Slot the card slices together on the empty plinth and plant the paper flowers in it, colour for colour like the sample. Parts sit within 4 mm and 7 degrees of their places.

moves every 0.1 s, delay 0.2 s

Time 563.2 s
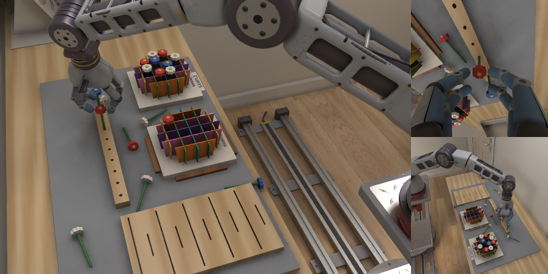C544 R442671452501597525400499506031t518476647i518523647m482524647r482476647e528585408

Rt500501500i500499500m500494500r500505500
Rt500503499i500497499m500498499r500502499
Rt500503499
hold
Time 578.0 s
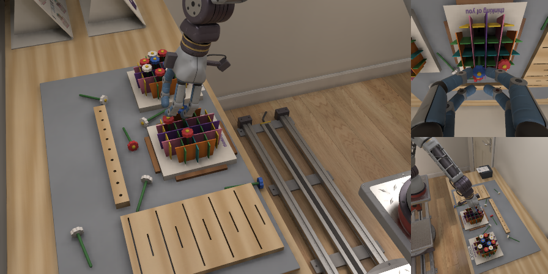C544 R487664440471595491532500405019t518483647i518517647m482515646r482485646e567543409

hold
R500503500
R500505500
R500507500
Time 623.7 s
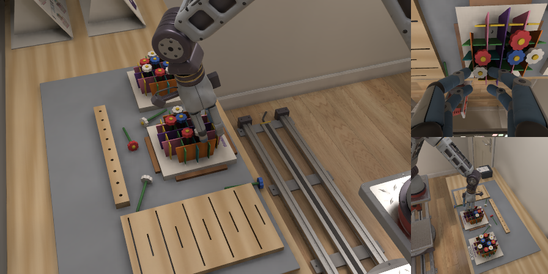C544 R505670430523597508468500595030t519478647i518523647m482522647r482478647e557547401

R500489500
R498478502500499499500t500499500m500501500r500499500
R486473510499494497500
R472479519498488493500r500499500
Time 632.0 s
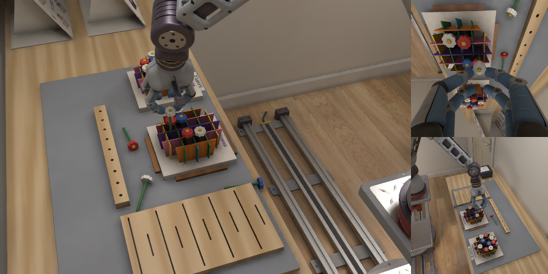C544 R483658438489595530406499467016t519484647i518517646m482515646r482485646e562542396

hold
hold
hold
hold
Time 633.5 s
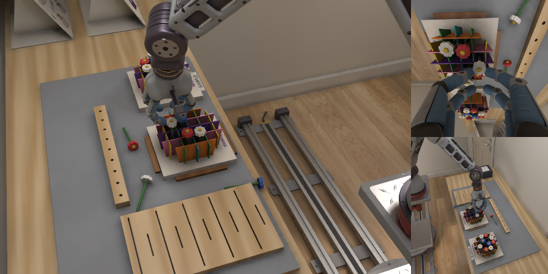C544 R483665437493596526406502467016t519484647i518517646m482515646r482485646e557546398

hold
R501502500
R501505500
R501507500
R500506500
hold
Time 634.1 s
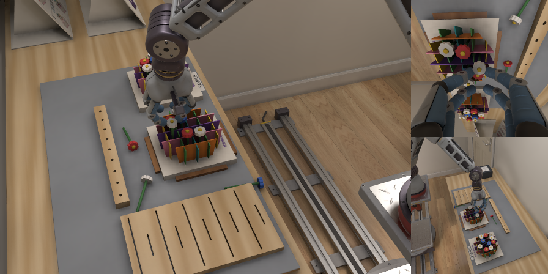C544 R483666437493596526406502467017t519484647i518517646m482515646r482485646e557546398

hold
R500500500
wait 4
R500502500
R500504500
hold
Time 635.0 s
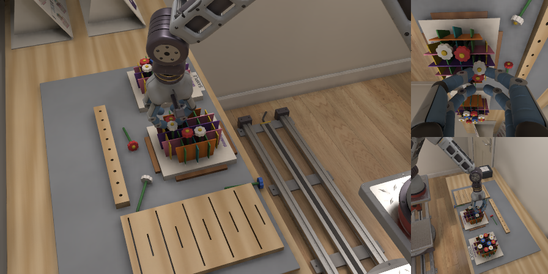C544 R483668437493596526406502467017t519484647i518517646m482515646r482485646e556547398

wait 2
Ri500499500
Rt500501500i500499500
Rt500499500i500501500m500501500r500499500
Ri500501500
Rt500498500i500502500m500502500r500498500
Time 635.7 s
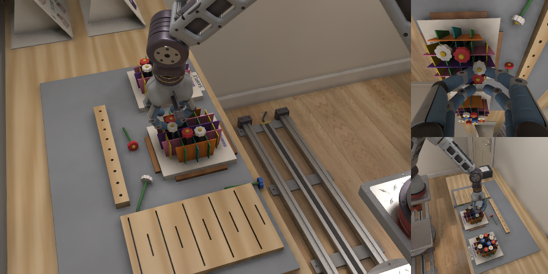C544 R483669437493596526406502467017t519484647i518517647m482515646r482485646e556547398

Rt500498500i500502500m500502500r500498500
Rt500496500i500504500m500505500r500496500
Ri500502500r500496501
Ri500502500r500496501
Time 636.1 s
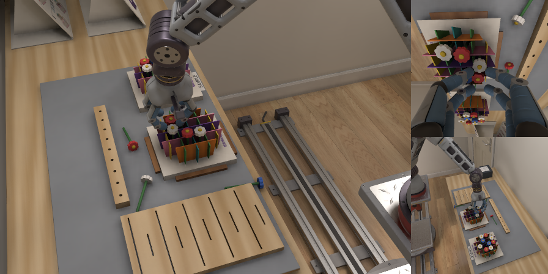C544 R483669437493596526406502467020t519482647i518519647m482516646r482484646e556547398

Rm500502501
hold
Rr500499500
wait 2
R499490499
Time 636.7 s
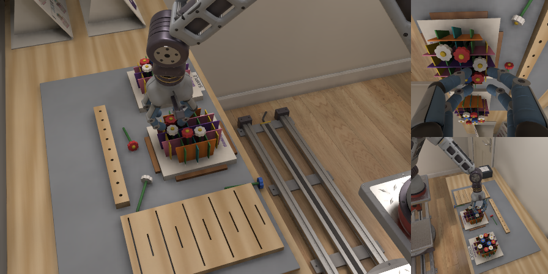C544 R483669437493596526406502467026t519479647i518521647m482521647r482479647e556547398

R498480497500502500500t500498500i500501500m500501500r500499500
R497480494497514502500t500497500i500503500m500503500r500497500
R496489492494529504500
R495496491493540505500
R495499491493544505500
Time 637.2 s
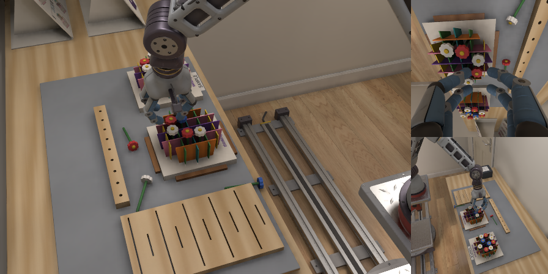C544 R483663436494596526404501474029t519477647i518522647m482522647r482478647e558545397

R494502490493546504500
R494504490492547504500
R494506489493547503500
R494505489493547502500
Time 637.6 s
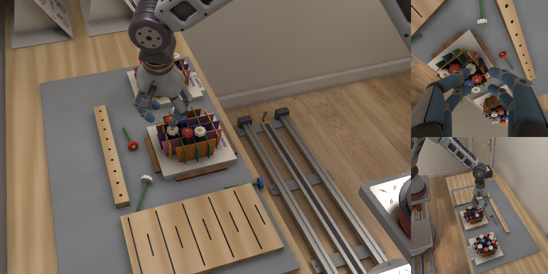C544 R481662432500598518405494532032t519476647i518524647m482524647r482476647e555547398

R493506488494547500500
R494506489494548499500
R494506488494548498500
R494506488494547498500
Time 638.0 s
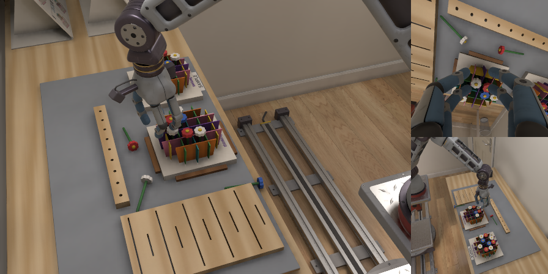C544 R479665427505600506445498583032t519476647i518524647m482524647r482476647e551551399

R493506488495547496500
R493506489495547494500
R493506488495547493500
R494507488495547492500
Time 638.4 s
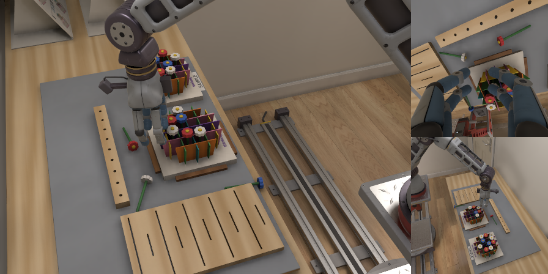C544 R476667422509599493508506600032t519476647i518524647m482524647r482476647e547555401

R494506488495546490500
R494507488495546489500
R494507488495546487500
R495507489494546486500
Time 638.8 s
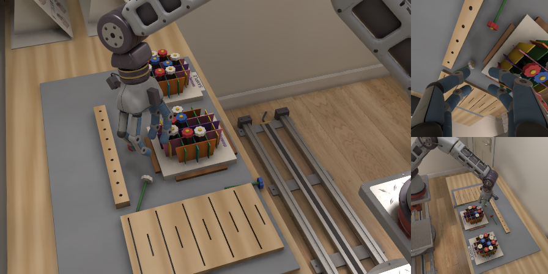C544 R474669417511597479567508574032t519476647i518524647m482524647r482476647e543560404

R495508491494545485500
R496508492495543484500
R495513491495535485500
R495515491496526489500
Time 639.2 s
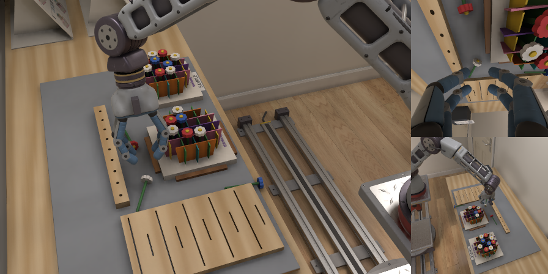C544 R472672412512593465598495519032t519476647i518524647m482524647r482476647e540565406

R496518493498514494500
R499516496
R499511498
R500504500
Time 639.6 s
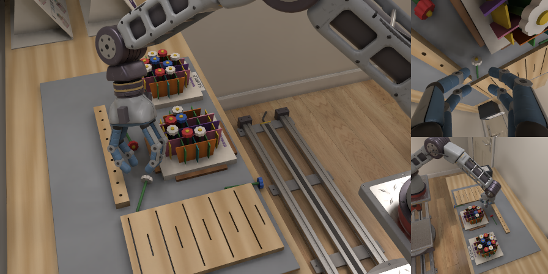C544 R470678408511589456596479482032t519476647i518524647m482524647r482476647e537570409

R500501500500500500500
hold
hold
hold
hold
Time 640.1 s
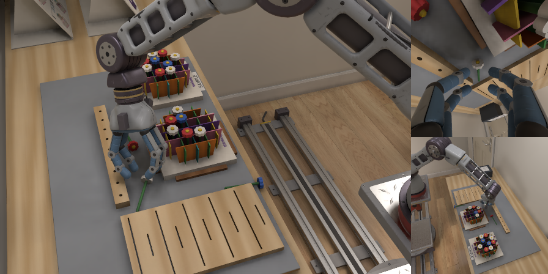C544 R470681408511589456596479481032t519476647i518524647m482524647r482476647e536572409

R501508498
R501516496
R501519495
R501515496
R501509498
hold
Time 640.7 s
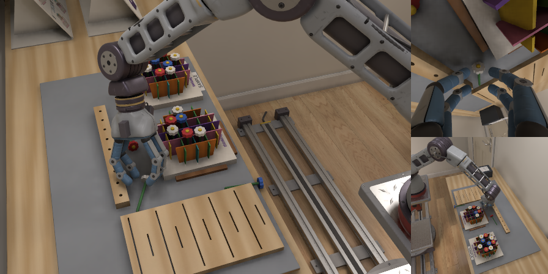C544 R470685407511589455596478481032t519476647i518524647m482524647r482476647e534574409

hold
Rt500502500i500498500m500498500r500502500
Rt500505500i500495500m500494500r500505500
Rt500508500i500491500m500491500r500509500
Rt500505500i500490500m500494500r500507500
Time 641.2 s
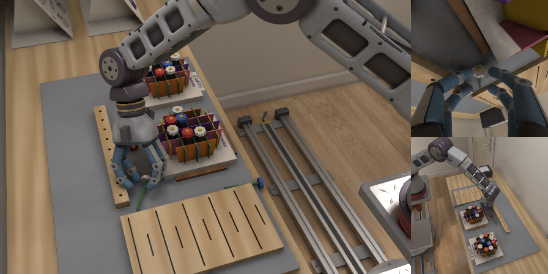C544 R470688406511589456596479481030t519477647i518524647m482523647r482477647e534574409

Rt499500500i500499500m500494500r500505500
Rt500502499i500497499m500498499r500501499
Rr500501499
hold
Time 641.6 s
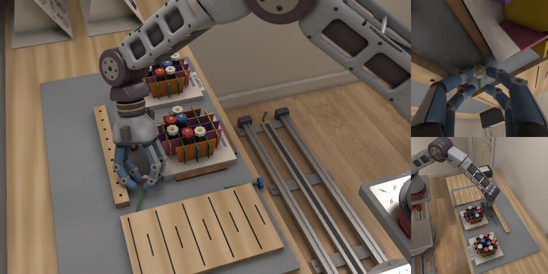C544 R470688406511589456596479481022t518481647i518519647m482515647r482484647e534574409

hold
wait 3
R500492500
R500482500
R500473500
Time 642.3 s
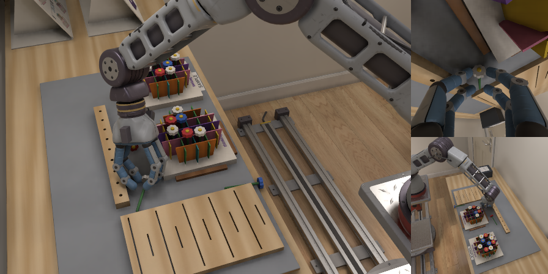C544 R470688406511589456596479481021t518482647i518519647m482515646r482485646e534575409

R500469501500499501500
R505466506498493507500
R509466512497486514500
R514472517496478522500
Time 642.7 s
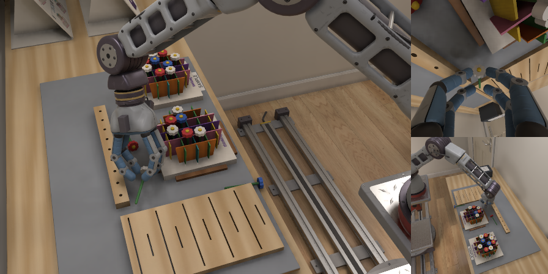C544 R470679406511589456596479481021t518482647i518519647m482515646r482485646e537570408

R517480519496472529500
R520485522498469533500
R520486523501469535500
R521486524505469535500
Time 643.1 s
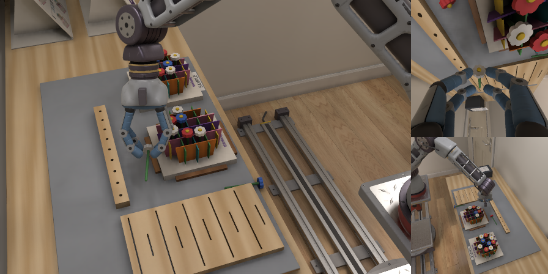C544 R475667412499588452599506509021t518482647i518519647m482515646r482485646e547559410

R521486524509469535500
R521486524513469534500
R521486524516470533500
R522486524520471531500
